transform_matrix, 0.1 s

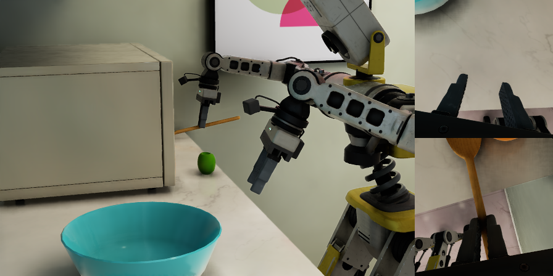R 336 -526 49, 19 4 -98, -6 -100 -5, 10. L 429 306 109, 44 -10 -89, -21 -98 0, 46. Camera 788 1365 465, -23 -94 -23, -97 24 -1
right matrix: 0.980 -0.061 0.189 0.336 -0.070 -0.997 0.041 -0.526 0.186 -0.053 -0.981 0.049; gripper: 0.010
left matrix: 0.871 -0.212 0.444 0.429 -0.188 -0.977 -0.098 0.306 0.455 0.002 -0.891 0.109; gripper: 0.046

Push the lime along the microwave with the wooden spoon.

right matrix: 0.980 -0.061 0.190 0.336 -0.070 -0.997 0.042 -0.525 0.187 -0.054 -0.981 0.049; gripper: 0.000
